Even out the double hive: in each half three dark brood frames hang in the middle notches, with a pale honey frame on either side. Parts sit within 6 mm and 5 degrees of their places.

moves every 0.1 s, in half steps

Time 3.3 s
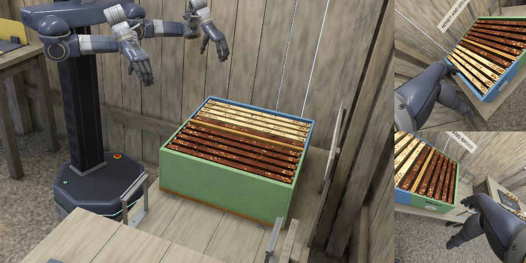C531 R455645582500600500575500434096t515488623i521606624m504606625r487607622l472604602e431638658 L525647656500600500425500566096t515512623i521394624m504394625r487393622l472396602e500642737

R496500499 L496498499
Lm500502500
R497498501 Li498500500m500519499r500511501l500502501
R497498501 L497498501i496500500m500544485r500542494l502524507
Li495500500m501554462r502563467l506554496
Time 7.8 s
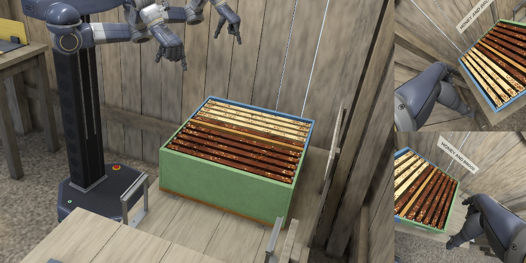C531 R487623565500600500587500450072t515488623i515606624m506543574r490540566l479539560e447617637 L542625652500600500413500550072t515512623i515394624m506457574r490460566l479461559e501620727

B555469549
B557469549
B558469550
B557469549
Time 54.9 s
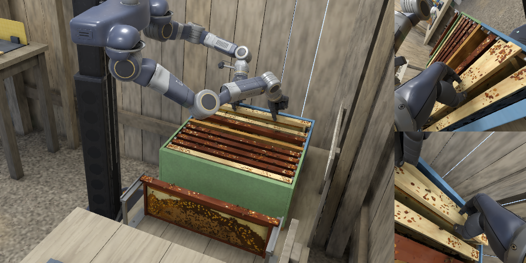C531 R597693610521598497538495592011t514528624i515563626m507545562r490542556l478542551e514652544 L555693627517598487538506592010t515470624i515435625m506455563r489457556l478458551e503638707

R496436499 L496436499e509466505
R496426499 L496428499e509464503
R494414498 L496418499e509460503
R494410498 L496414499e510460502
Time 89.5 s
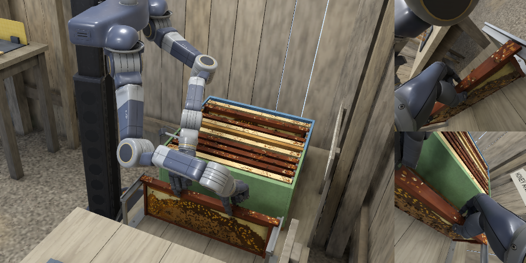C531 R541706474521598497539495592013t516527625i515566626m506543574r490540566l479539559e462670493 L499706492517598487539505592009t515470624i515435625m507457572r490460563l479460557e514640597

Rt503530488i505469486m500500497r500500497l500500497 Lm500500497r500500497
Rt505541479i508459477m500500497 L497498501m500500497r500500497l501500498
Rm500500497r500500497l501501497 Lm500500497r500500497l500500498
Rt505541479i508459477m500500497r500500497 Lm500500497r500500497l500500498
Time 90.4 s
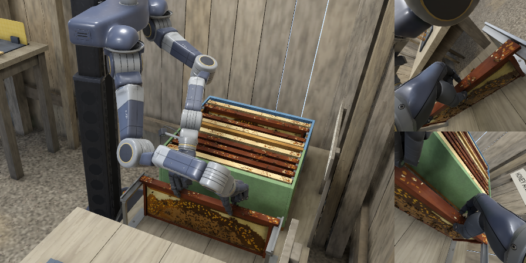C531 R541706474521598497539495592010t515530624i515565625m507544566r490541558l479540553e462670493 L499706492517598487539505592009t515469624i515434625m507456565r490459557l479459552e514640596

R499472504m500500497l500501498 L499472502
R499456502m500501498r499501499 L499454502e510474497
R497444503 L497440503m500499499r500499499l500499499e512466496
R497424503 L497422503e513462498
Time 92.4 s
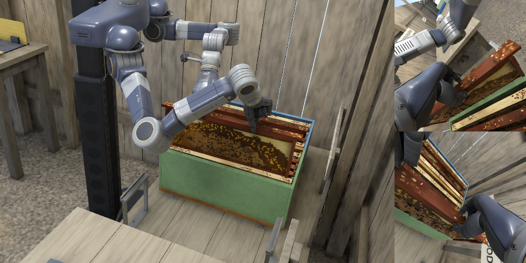C531 R557651513521598496539495592011t515530624i515565625m507546563r490543556l478541551e477645480 L516651531518598487539506592010t516469624i515434625m507455562r490458556l478458551e537613632

R537496603e550498527 L537496603
R537494603 L537496603
R537494603 L537498603e495518596
R539494603 L537496603e487516595
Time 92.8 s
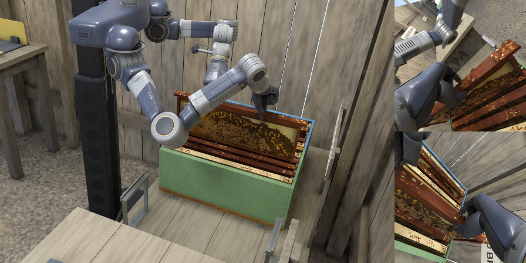C531 R566651536520598496539495592011t515530624i515565625m507546563r490543556l478541551e488644486 L525651553518598487539506592010t516469624i515434625m507455562r490458556l478458551e538617655

R537494603 L537498603e479518599
R537494603 L537496603
R537496603501500498500 L537496603
R537496603 L538496601502500501500e463524580
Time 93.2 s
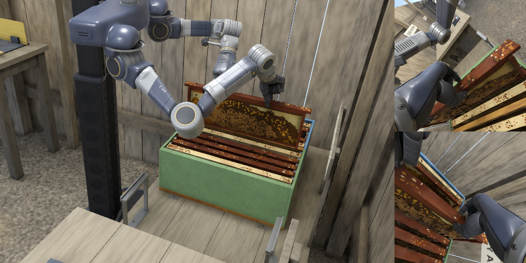C531 R574651555521598496539495592011t515530624i515565625m507546563r490543556l478541551e501641496 L533651573518597487539506592010t516469624i515434625m507455562r490458556l478458551e532622677

R538496601 L538498601e458520574
R538494601 L538496601e454524568
R536494600501500498500 L536496600e452524563
R536496600 L536498600e455514554
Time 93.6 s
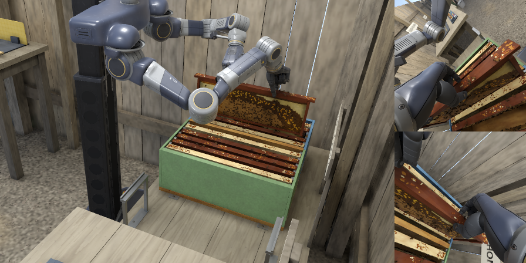C531 R585651581520598496539495592011t515530624i515565625m507546563r490543556l478541551e512635510 L543651598518598487538506592010t516469624i515434625m507455562r490458556l478458551e522627693

R536496596 L536498596e458514546
R531500584 L531502584e464512534
R524508568501500498500 L526508569e470514525
R514514543 L514516543e480514514
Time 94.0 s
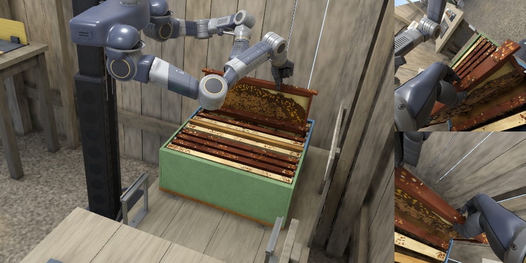C531 R592653598521598496538496592011t515530624i515565625m507546563r490543556l478541551e519631526 L551653616517598487538506592010t516469624i515434625m507455562r490458556l478458551e513631701

R505516521 L505518521e489512507
R501510504 L501510504
hold
hold
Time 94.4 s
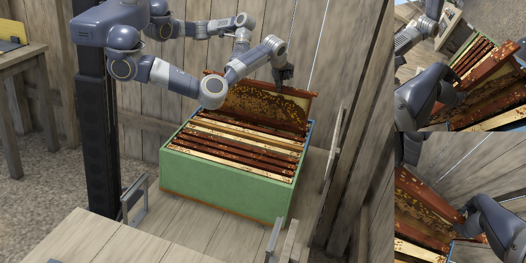C531 R593656600521598496538495592011t515530624i515565625m507546563r490543556l478541551e520632529 L552656617517598487538505592010t516469624i515434625m507455562r490458556l478458551e511633703

hold
hold
hold
R495494496
L494496494
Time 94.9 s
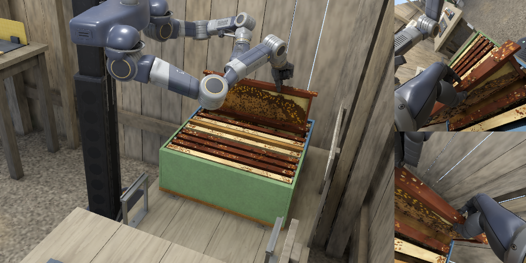C531 R593656600521598496538495592011t515530624i515565625m507546563r490543556l478541551e520632529 L551656617517598487538505592010t516469624i515434625m507455562r490458556l478458551e511633703

R495496496
hold
Lt503460479r500499500
hold
R496498499 L496500499
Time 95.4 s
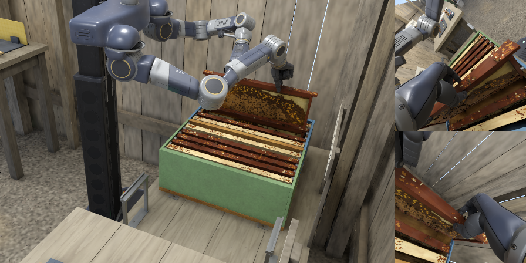C531 R593656600521598496538495592011t515530624i515565625m507546563r490543556l478541551e519632528 L551656617517598487538505592010t515469624i515434625m507455562r490457556l478458551e511633702

R495512496500502500500 L497512501500502500500
R495528496500504500500 L497526501500504500500
R495544496 L497542501
R496556499 L496556499e487530500
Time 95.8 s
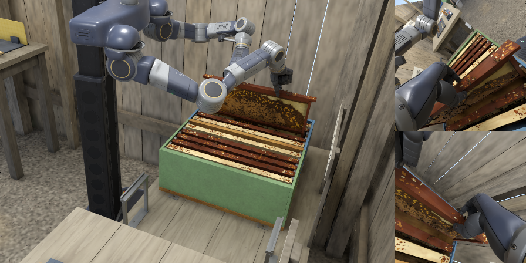C531 R593662599521598496540495591011t515530624i515565625m507546563r490543556l478541551e518636528 L551662617517598487540505592010t515469624i515434625m507455562r490457556l478458551e510637702

R496572499 L496572499e484536498
R496584499 L496584499e481544495
R496590499 L496590499e479546493
R496586499 L496586499e480544491
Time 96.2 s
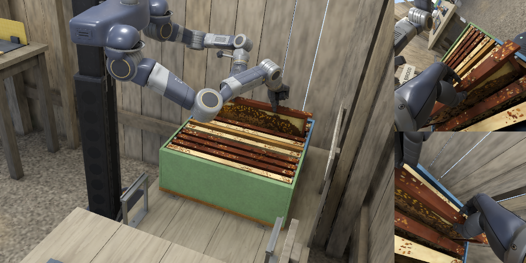C531 R593681599521598496540495592011t515530624i515565625m507546563r490543556l478541551e515645528 L551681617517598487540505592010t515469624i515434625m507455562r490457556l478458551e505646701

R496576499 L496574499e484536492
R496560499 L494560498e488528491
R496542499 L496542499e492520493
R496528499 L496528499e496514494
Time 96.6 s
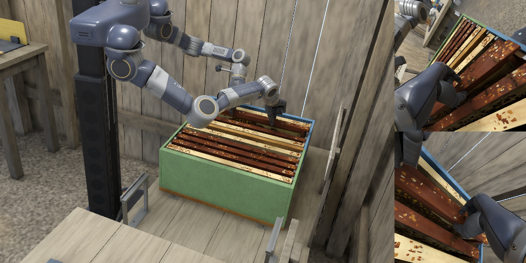C531 R593696599521598496540495592011t515530624i515565625m507546563r490543556l478541551e512651529 L551696617517598487540505592010t515469624i515434625m507455562r490457556l478458551e502653700

R496522499 L496522499e498510495
R496518499 L496520499e498508495
R496518499 L496518499e498508495
R496516499 L496514499e499508496
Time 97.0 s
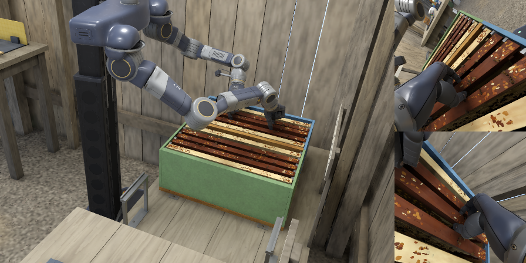C531 R592702599521598496540495592011t515530624i515565625m507546563r490543556l478541551e511653530 L551702617517598487540505592010t515469624i515434625m507455562r490457556l478458551e501655699

L496506499e501504498
Le503500499
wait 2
R498498499t504528489i505471488 L498500499t502473489i505528489
Rt501507498i501493498 Lt500493498i501507498
R496496499t500499500i500501500 L498498499t500501500i500499500
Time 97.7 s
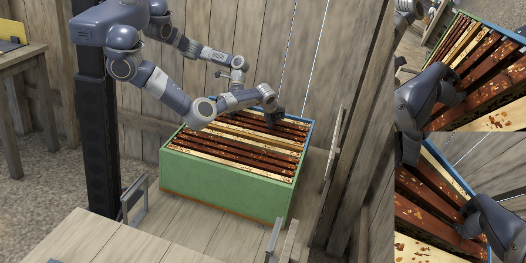C531 R593703599521598496540495592011t515529624i516565625m507546563r490543556l478541551e511654531 L551703617517598487540505592010t515469624i515434625m507455562r490457556l478458551e501656699

Rt500498500i499502500 L498496499t500502500i500498500
R497494497t500497500i500503500 L498494499t500503500i500497500
R497488497t500496500i500504500 L498490499t500503500
R497474497t500495500 L498474499t500504500i500497500
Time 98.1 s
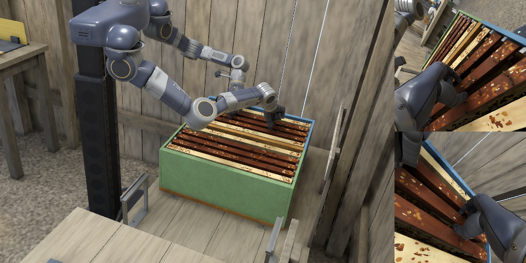C531 R592702599521598496540495592015t515527624i515569626m507546563r490543556l478541551e511653530 L551702617517598487540505592014t515472624i515431625m507455562r490457556l478458551e501656699

R497458497t500494500m500499502r500499501l500499501 L498458499i500499500
R496436499t500497500i500499500m500498506r500500503l501498503 L496438499t500504500i500502500m500501503r500501502l500501502e516470510
R496420501i500501500m500498507r500499504l501498505 L496418499t500504500i500501500m500502507r500503504e519462511
R494406500i500501500m500499507r500497505l500499504 L491404501i500499500m500502507r500502506l501502505e519458511
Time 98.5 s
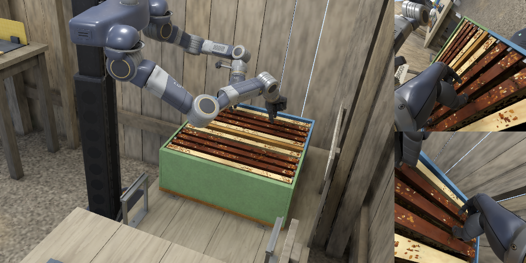C531 R592689599521598496540495591020t515522624i515570626m507543568r490542559l479539554e513649528 L551688617517598487540505592018t515476624i515431625m507456566r490459558l478459552e504650701

R489398502t500496501i500505500m500500505r500497504l500500502 L484400503t500504500i500495500m500501507r500501504l500501503e514456514
R481400506i500505500m500500504r500498504l500500502 L471404509t500505500i500494500l501502505e504458518
R471412511t500497500r500500502 L457414514r500500502e492464523
R459444515t500490500i499510500r500500502l501500502 L439444523t500511500i500490500m499499502r500500502e468484529
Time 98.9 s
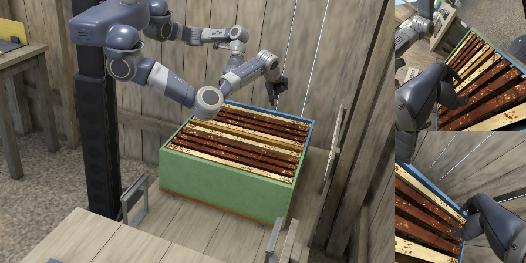C531 R589668601521598496540495591026t515519625i515576626m507543574r490539564l478539557e517641526 L545668620517598487540505592025t515481624i515425625m507457573r490460563l479461558e504641705

R452476517t501497500i500502500 L427476527t500504500i500497500r500500502l500500502e449502530
R457494512t500491500i500508500r500500502l500500502 L436492524t500510500i500491500r500500502l500500501
R469498510t500491500i500509500r500501501 L453498517t500509500i500491500r500500502
Rl500500501 L476500508
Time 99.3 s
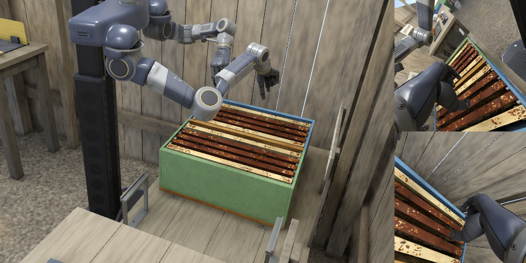C531 R580665604521598496540495591041t515509625i515586626m507543574r490540566l478539559e516641524 L532665625517598487540505592042t515492624i515414625m506456574r490460565l478461560e493642711

R496500499
hold
hold
R496498499
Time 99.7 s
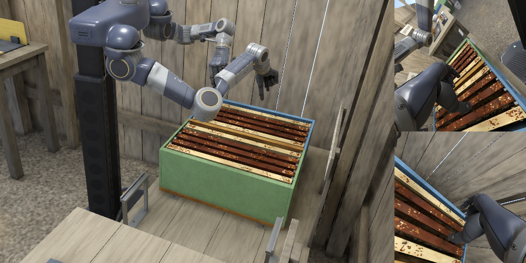C531 R580665604521598496540495591047t515504625i515590626m507543574r490540566l479539560e516641524 L532665625517598487540505592048t515496624i515411625m506456574r490460566l479461560e493642711

hold
hold
hold
hold
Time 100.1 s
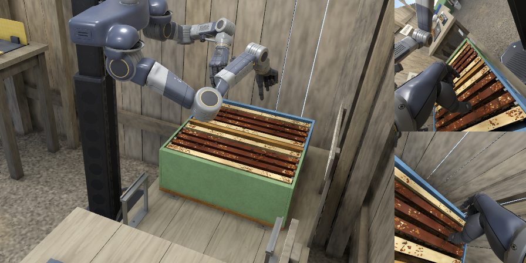C531 R580665604521598496540495591047t515504625i515590626m507543574r490540566l479539560e516641524 L532665625517598487540505592048t515496624i515411625m506456574r490460566l479461560e493642711

hold
hold
hold
hold
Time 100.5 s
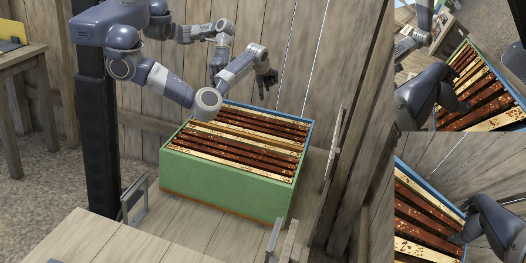C531 R580665604521598496540495591047t515504625i515590626m507543574r490540566l479539560e516641524 L532665625517598487540505592048t515496624i515411625m506456574r490460566l479461560e493642711

done
